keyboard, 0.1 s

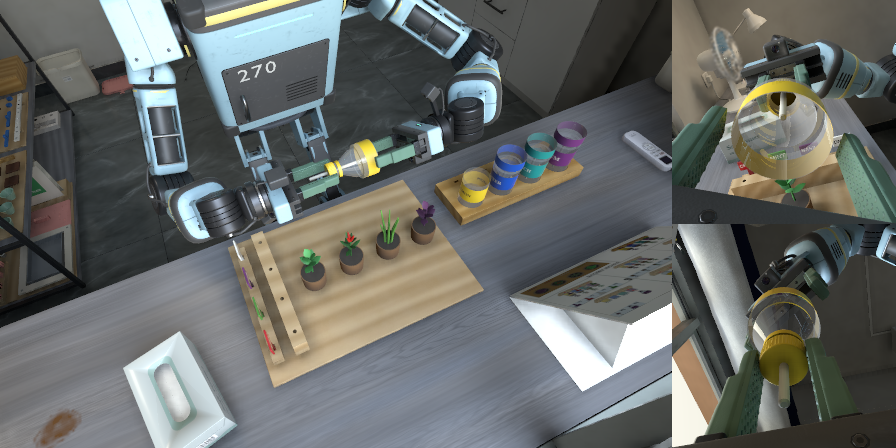R -54 551 514, 92 -1 40, -40 0 92, 32. L 31 551 552, -92 2 -40, -34 50 79, 81. Base. Camera 841, -6 81 58, 100 7 0

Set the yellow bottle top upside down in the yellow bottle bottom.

R> x5 L> a1 x3
